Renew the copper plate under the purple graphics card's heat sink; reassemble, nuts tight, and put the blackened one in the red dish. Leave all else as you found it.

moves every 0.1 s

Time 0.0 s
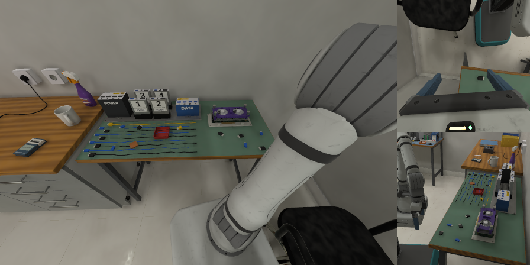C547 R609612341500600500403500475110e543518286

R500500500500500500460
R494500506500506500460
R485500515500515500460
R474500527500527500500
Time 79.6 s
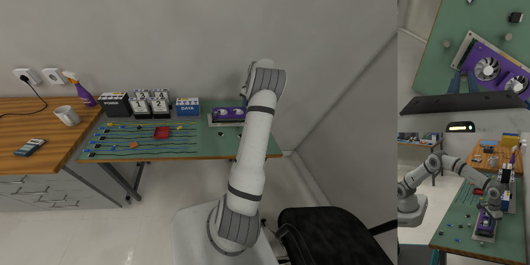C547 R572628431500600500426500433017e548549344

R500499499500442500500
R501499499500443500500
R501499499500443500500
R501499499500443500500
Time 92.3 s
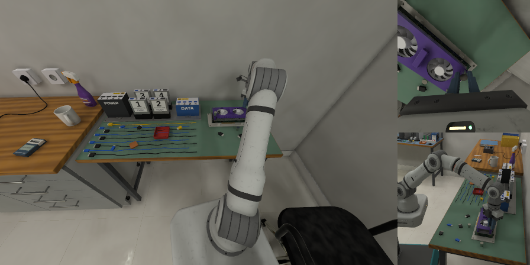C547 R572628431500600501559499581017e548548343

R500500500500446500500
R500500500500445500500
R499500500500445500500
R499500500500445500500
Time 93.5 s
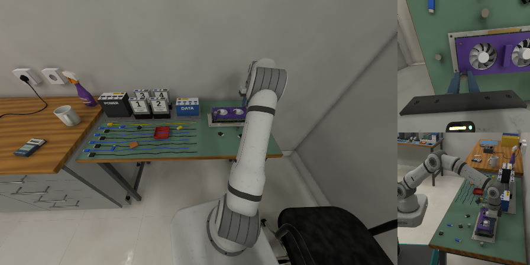C547 R572628431500600501401500486017e548548343

R500500499500445499500
R500500499500445499500
R500500499500445499500
R500500499500445499500
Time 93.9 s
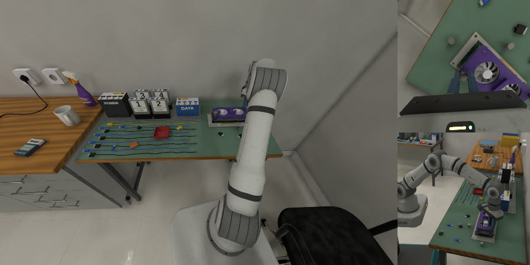C547 R572627431499600501439500420017e548548343

R500500499500445499500
R500500499500445499500
R500500499500445499500
R500500500500445499500
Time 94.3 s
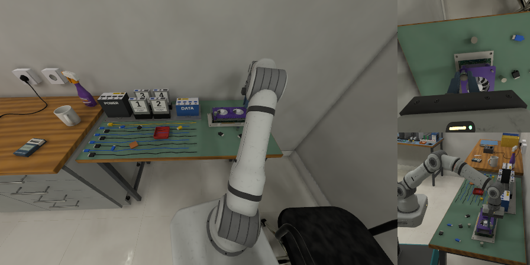C547 R572627431500600501513501401017e548548343

R500500500500445499500
R500500500500446499500
R500500500500451500500
R500500500500459500500
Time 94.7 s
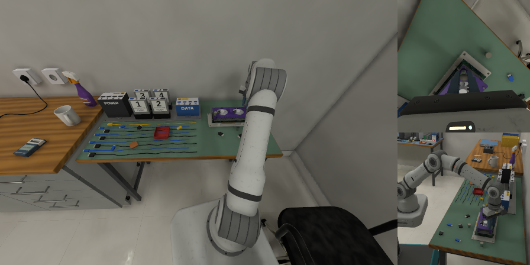C547 R572627431500600501577500437017e548548344

R500500500500475500500
hold
hold
R500500500500500500500
hold
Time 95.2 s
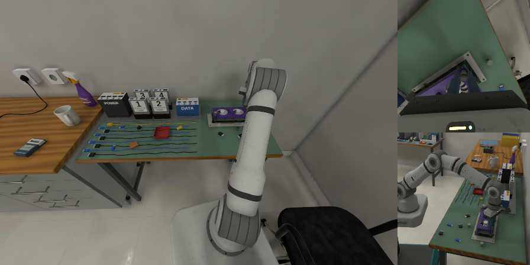C547 R572627431500600501589500455017e548548343

R500500500500500500510
R500500500500501500509
R500500500500505500500
R500500500500517500500
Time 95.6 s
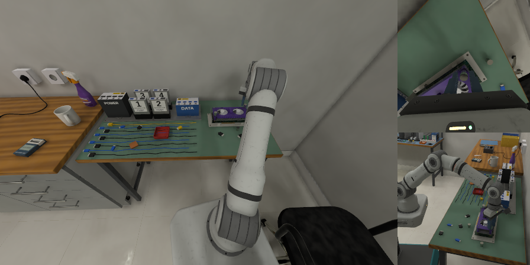C547 R572628431500600501587500451026e548548343

R500499500500531500500
R500499500500544500500
R500500499500551500500
R500500499500554500500
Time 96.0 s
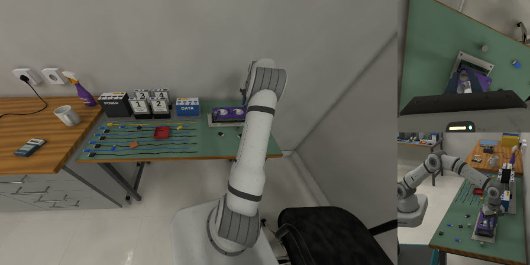C547 R572628431500600501541501409026e548548343

R500500500500555500500
R500499500500555500500
R500500500500555500500
R500500500500555500500
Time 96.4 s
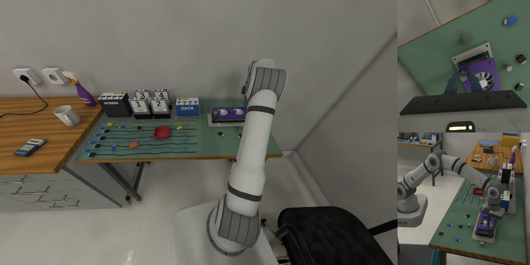C547 R572627431500600501464501407026e548548343

R500500500500555500500
R500500500500555500500
R500499500501555500500
R500499500501555501500
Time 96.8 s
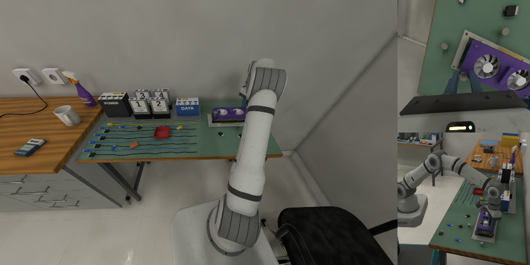C547 R572627431500600501409501459026e547548343

R500500499500555501500
R500500499500555501500
R500500500500555500500
R500499500500555500500
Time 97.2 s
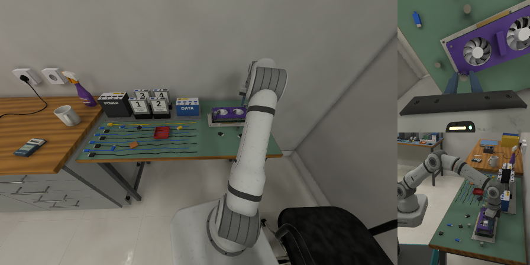C547 R572627431500600501406500535026e548548343

R500500500500555500500
R500500500500555501500
R500500500500555501500
R500500500500555500500
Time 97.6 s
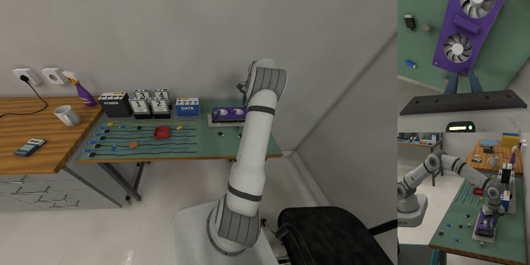C547 R572627431500600501459499591026e548548343

R500500500500555500500
R500499500500555500500
R501499500500555500500
R500500500500555500500
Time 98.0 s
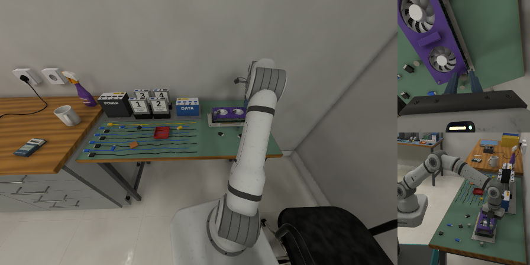C547 R572627431500600500535499594026e548548344

R499500499500554500500
R500500499501549500500
R500500500501540500500
R500500500500524500500
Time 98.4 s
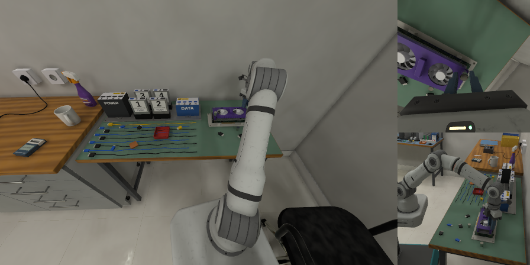C547 R572627431500600501584499554026e548548343

hold
R500500500500502500500
hold
hold
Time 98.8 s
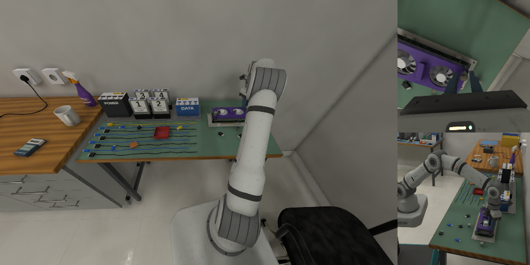C547 R572628431500600501586499551026e548548343

R500499500500498500474
R500499500500495500500
R500500500500483500500
R500500500500468500500
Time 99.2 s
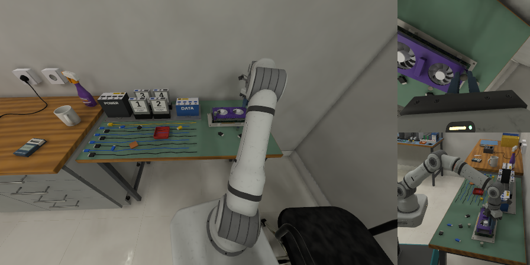C547 R572627431500600501577499564017e547548343

R500500500500456500500
R500500500500449500500
R500500500500446500500
R500500500500445500500
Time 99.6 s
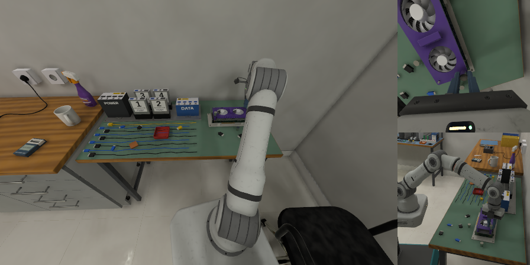C547 R572627431500600501515499599017e548548343

R500500500500445500500
R500500500500445500500
R500500500500445499500
R500500500500445499500
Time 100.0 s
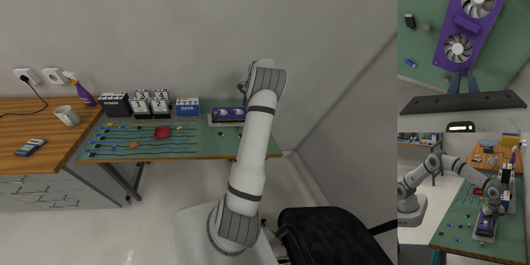C547 R572627431500600501441499581017e548548343

R500500500500445499500
R500500500500445500500
R500500500500445499500
R500500500500445499500
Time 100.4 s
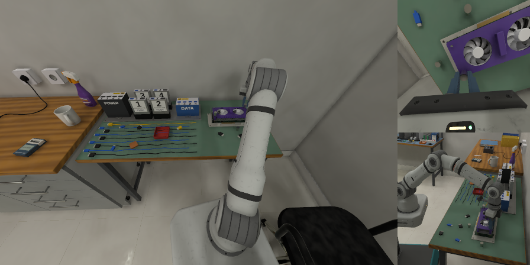C547 R572627431500600501401500515017e548548343

R500500500500445499500
R500500500500445499500
R500500500500445499500
R500500500500445499500
